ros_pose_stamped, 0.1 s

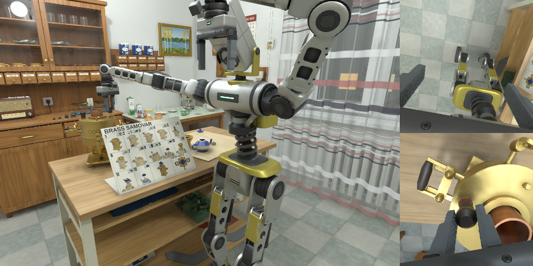R 358 -668 309, 0 0 -100, 94 35 0, 27. L 307 148 528, 0 0 -100, 0 -100 0, 110. Base. Camera 765 662 524, -59 -76 -27, -79 62 -1
right_pose: {position: {x: 0.3582, y: -0.6678, z: 0.3088}, orientation: {x: 0.570, y: 0.821, z: 0.001, w: 0.001}}
right_gripper: {position: 0.0267}
left_pose: {position: {x: 0.3074, y: 0.1477, z: 0.5280}, orientation: {x: -1.000, y: 0.000, z: 0.000, w: 0.000}}
left_gripper: {position: 0.1100}
base: {forward: 0.0000, left: 0.0000, turn_left: 0.000}

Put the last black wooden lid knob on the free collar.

right_pose: {position: {x: 0.3572, y: -0.6676, z: 0.3058}, orientation: {x: 0.570, y: 0.821, z: 0.001, w: 0.001}}
right_gripper: {position: 0.0000}
left_pose: {position: {x: 0.3074, y: 0.1476, z: 0.5280}, orientation: {x: -1.000, y: 0.000, z: 0.000, w: 0.000}}
base: {forward: -0.0001, left: 0.0000, turn_left: 0.000}
